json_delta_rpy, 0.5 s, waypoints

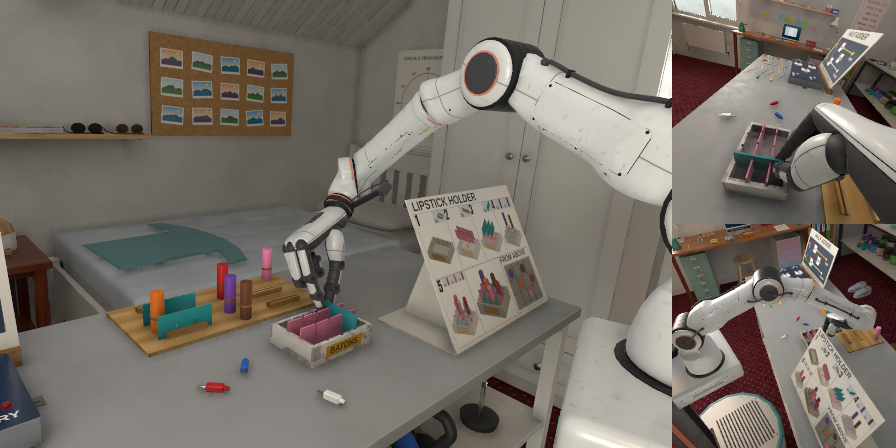R 627 -112 63, -34 21 -92, 42 91 5, 0, tips 22 56 176, 25 74 179, 9 64 89, -14 61 79, -31 59 72. Base. Camera 182 628 432, 49 -84 -24, -86 -51 7

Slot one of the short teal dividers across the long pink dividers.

{"arm": {"position": {"x": 0.0, "y": 0.0, "z": -10.0}, "rotation": {"roll": -0.1, "pitch": -0.1, "yaw": 0.0}, "thumb": {"thumb_x": 1.3, "thumb_y": 4.5, "thumb_z": -1.5}, "index": {"index_x": 0.0, "index_y": -4.5, "index_z": -1.5}, "middle": {"middle_x": 0.0, "middle_y": 0.0, "middle_z": -0.1}, "ring": {"ring_x": -0.4, "ring_y": -0.3, "ring_z": 0.4}, "little": {"little_x": 0.6, "little_y": 0.0, "little_z": 0.1}}, "base": {"forward": -0.2, "left": 0.2, "turn_left": 0.0}}
